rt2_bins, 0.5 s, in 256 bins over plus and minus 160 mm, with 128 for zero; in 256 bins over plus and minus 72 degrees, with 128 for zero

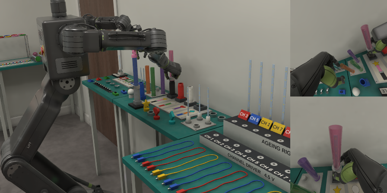R 595 111 876, 13 56 -82, 98 -22 0, 17, tips 15 25 124, 16 69 125, 6 45 63, -10 43 56, -22 42 51. L 473 240 985, 0 0 -100, -92 -39 0, 20, tips 15 -22 124, 15 -72 125, 6 -43 74, -10 -40 66, -21 -39 59. Base. Camera -184 -1518 1352, 34 89 -31, 93 -37 -6

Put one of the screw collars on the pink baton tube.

0 129 128 122 128 128 128 249 128 128 128 128 128 128 128 128 128 128 128 128 128 128 128 128 128 128 128 128 128 199 128 128 128 128 128 128 128 128 128 128 128 128 128 128 128 128 128 128
